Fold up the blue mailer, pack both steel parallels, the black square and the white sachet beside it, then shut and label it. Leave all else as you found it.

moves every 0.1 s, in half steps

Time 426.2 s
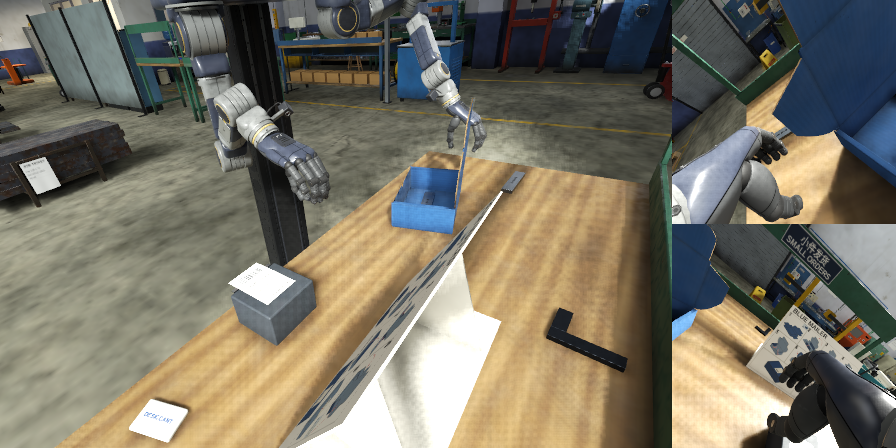C532 R481577408521597484578474443045t515517624i521577625m504577625r488577621l472580609e419579484 L596600519499600500416499554059t515490624i521417626m504416625r487416622l473414609e562494591

L594508461501508498500e532510444
L591506460500508500500e531504437
L586504460498506499500e530500428
L577504460498506499500e528490414
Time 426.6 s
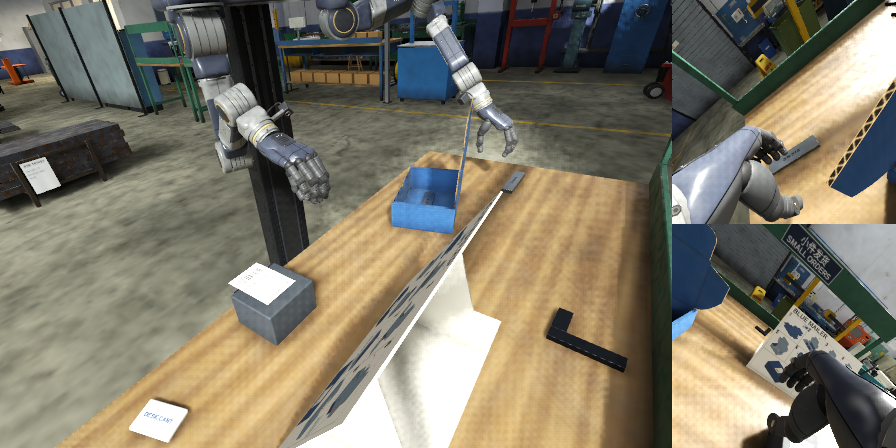C532 R481577408521597484578474443045t515517624i521577625m504577625r488577621l472580609e419580484 L615602511499600500419499558059t515490624i521417626m504416625r487416622l473414609e569495576

L560506470501504498500e521486415
L541508477501502498500e513500438
L536508479499502497500e508524473
L532518482e505554504
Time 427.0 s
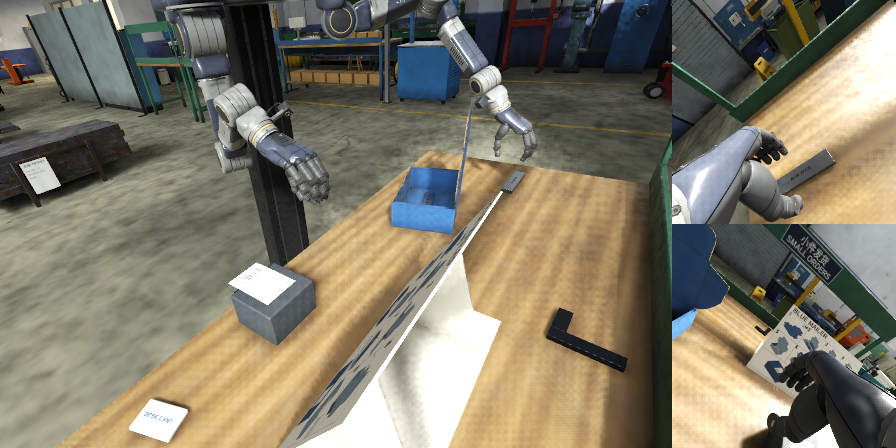C532 R481577408521597484578474443045t515517624i521577625m504577625r488577621l472580609e419580484 L627604504500600500420500561059t515490624i521416626m504416625r487416622l473414609e573495563

Re500500500 L527544484500502500500e502590516
L520558489500502500500e497598512
L511536496
hold
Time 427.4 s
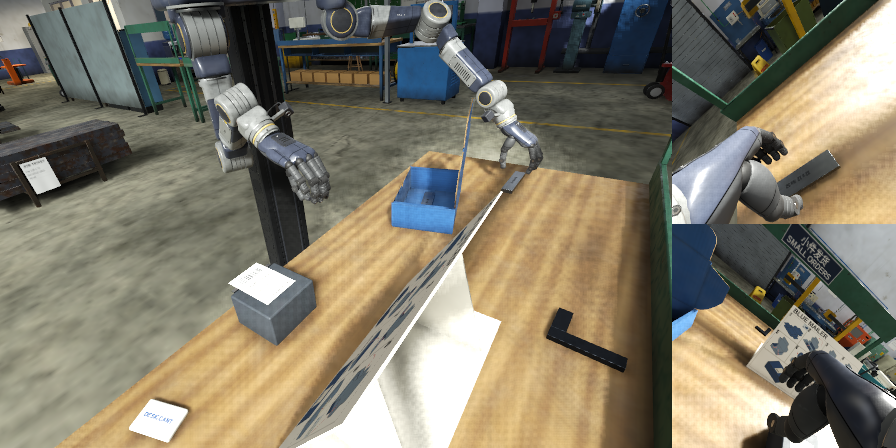C532 R481577408521597484578474443045t515517624i521577625m504577625r488577621l472580609e419580484 L631613502499600500421499561059t515490624i521416626m504416625r487416622l473414609e573512565

L496496498
hold
hold
L498528504t500495500i500505500m500505500r500505500l500504500e493542506
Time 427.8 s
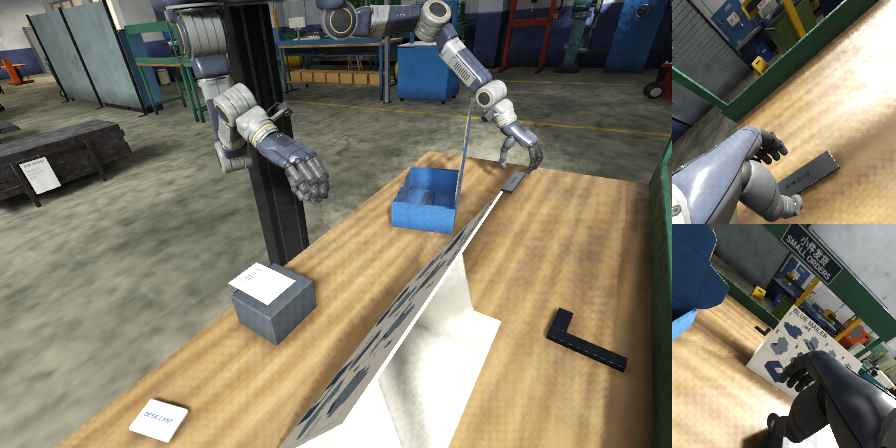C532 R481577408521597484578474443045t515517624i521577625m504577625r488577621l472580609e419580484 L631613502500600500421500561058t515490624i521417626m504417625r487416622l473414609e573512565

L498556505501502498500e483576512
L496556505t500495500i500505500m500505500r500505500l500504500e481576507
L498538504t500496500i500505500m500505500r500505500l500504500e488550497
L497518501t500496500i500505500m500505500r500505500l500504500e497524492
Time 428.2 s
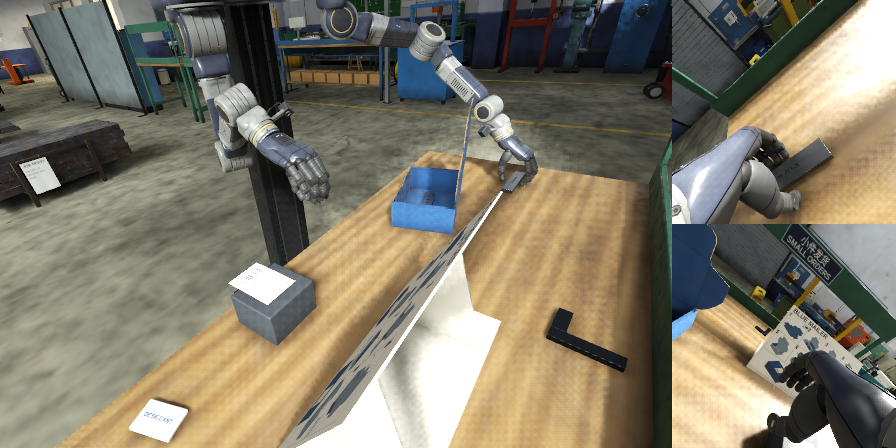C532 R481578408521597484578474443045t515517624i521577625m504577625r488577621l472580609e418580484 L631625503500600500421500562045t515484624i521424625m504424625r487423622l473420609e569526567

Lt500496500i500505500m500505500r500505500l500504500e500508496
L496500500500500500500t500496500i500505500m500505500r500505500l500504500
L497500501t500496500i500506500m500505500r500505500l500504500
Lt500496500i500506500m500505500r500505500l500504500
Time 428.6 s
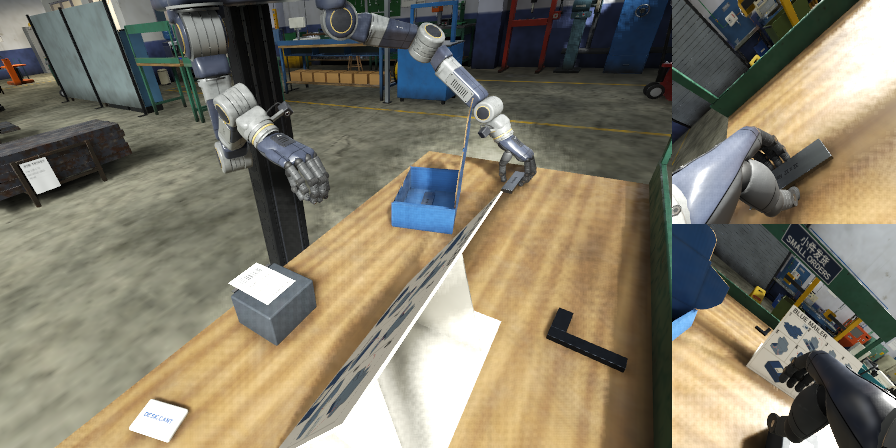C532 R481577408521597484578474443045t515517624i521577625m504577625r488577621l472580609e419580484 L631624503500600500421500562035t515480624i521429626m504430625r487429622l473425609e569527567

Lt500496500i500506500m500505500r500505500l500504500
Lt500495500i500502500m500499500r500505500l500504500
Lt500495500m500498500r500505500l500504500
Lt500494499i500506499m500503499r501502500l499507500
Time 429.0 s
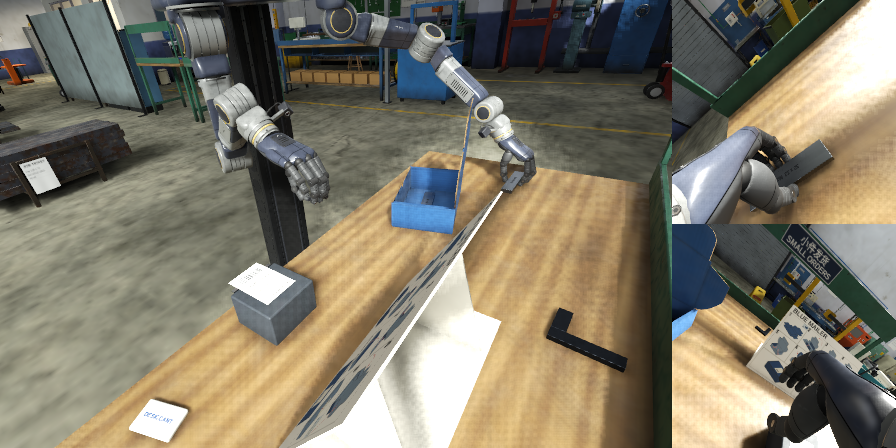C532 R481577408521597484578474443045t515517624i521577625m504577625r488577621l472580609e419580484 L631624503500600500422500562031t515476625i521431626m504430626r487433622l473431609e569527567

Lt502481495i500514497m500508498r501504499l499507500
Lt503468488i499519494m501511497r501506498l500505500
Lt504464485i499521492m501510496r500507498
Lt504463484i499522492m500511496l500502500
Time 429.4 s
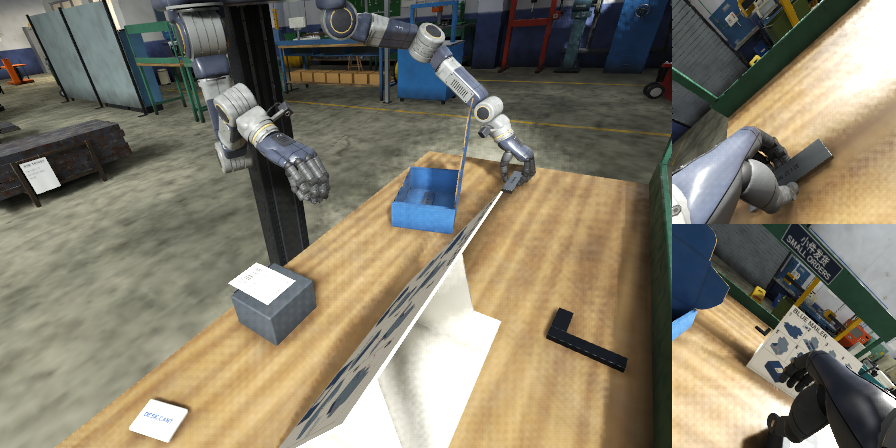C532 R481577408521597484578474443045t515517624i521577625m504577625r488577621l472580609e419580484 L631624503500600500422501562026t516474624i521433626m504433625r487434622l473437609e569527567

L497490501t504464485
L497474501t503464485
L497436501i499523492m501511496
L495402502e508438532
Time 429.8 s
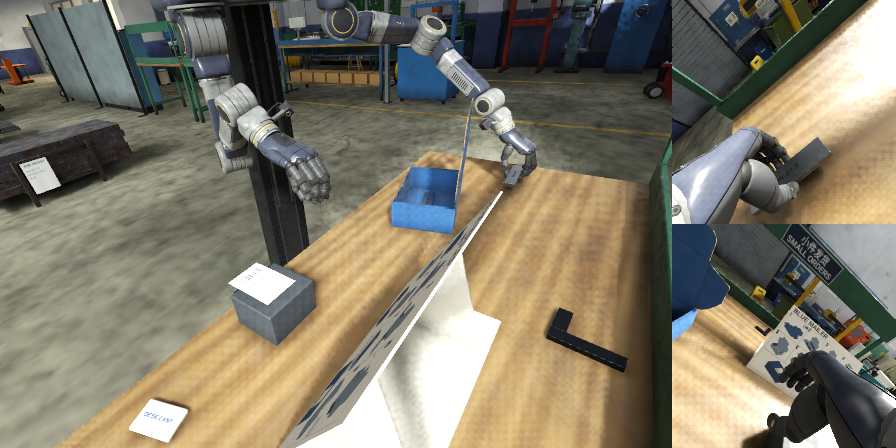C532 R481577408521597484578474443045t515517624i521577625m504577625r488577621l472580609e419580484 L631616503500600500422500562026t517474624i520433626m504434625r487435622l472438609e570522569

L485394513500498500500e500432544
L471408526e494432548
Re502498496 L453434545500496500500e483438556
L440456561500492500500e472454566
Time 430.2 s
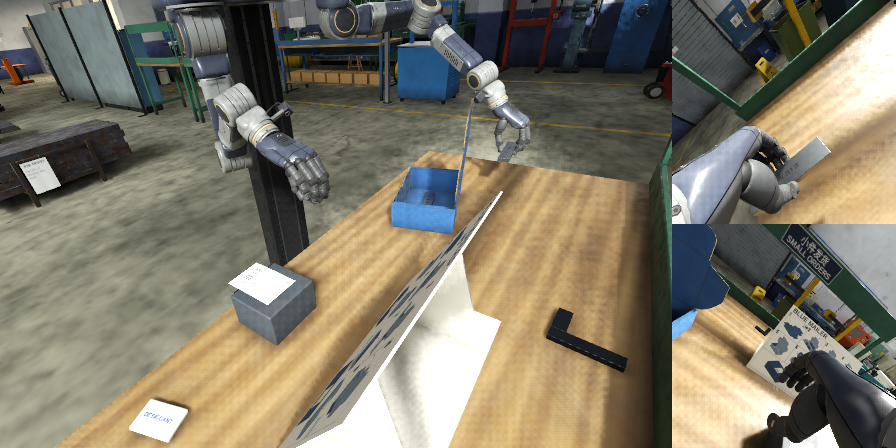C532 R481577408521597485578474443045t515517624i521577625m504577625r488577621l472580609e418580484 L624600510500600500420500560026t517474624i520433626m504434625r487435622l472438609e568507580

L429468571500492500500e459472580
L422474575500492500500t500464485e448488586
L420476571499492502500e441494583
L417472562499492502500e443482569
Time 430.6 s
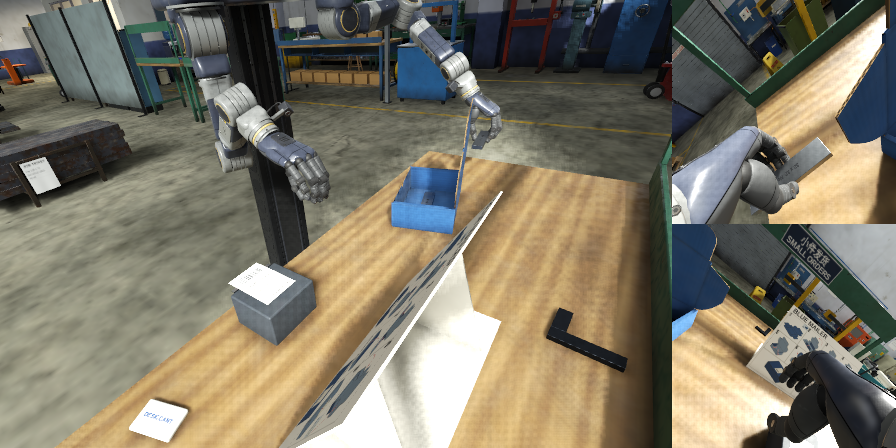C532 R481577408521597484578474443045t515517624i521577625m504577625r488577621l472580609e419580484 L607594526500600500416500554026t516474624i520433626m504434625r487435622l472438609e556503599

Re501500498 L410472545500492500500e443486558
L405472525500492500500
L403474500501492503500
L407476478501494503500
